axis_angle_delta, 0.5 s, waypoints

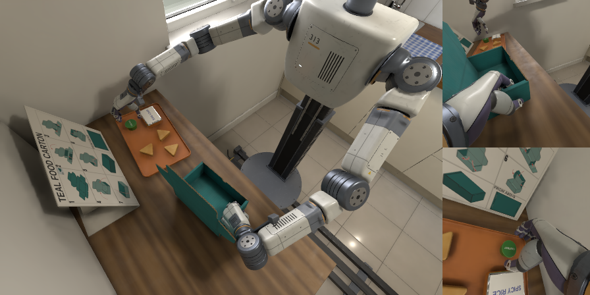R 620 -498 963, 0 0 -100, 86 -51 0, 66, tips 15 7 125, 21 87 126, 4 88 125, -12 88 122, -28 90 109. L 534 110 912, -44 -7 -89, 1 100 -9, 4, tips 18 -39 123, 21 -59 125, 4 -58 124, -12 -57 121, -28 -56 109. Base. Camera 779 218 1724, -39 -37 -84, -74 68 4

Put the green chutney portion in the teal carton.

right position: 0.3 -1.1 -5.8; rotation: -0.62 -0.10 0.78 0.1; gripper: 6.6; thumb: 0.0 0.0 0.0; index: 0.0 0.0 0.0; middle: 0.0 0.0 0.0; ring: 0.0 0.0 0.0; little: 0.0 0.0 0.0
left position: 0.0 0.0 0.0; rotation: 0.78 0.45 0.44 0.1; gripper: 0.1; thumb: 0.1 -1.6 -0.6; index: 0.0 1.0 -0.3; middle: -0.1 0.4 -0.2; ring: 0.0 0.0 0.0; little: -0.1 0.0 0.0
base: 0.0 0.0 0.0
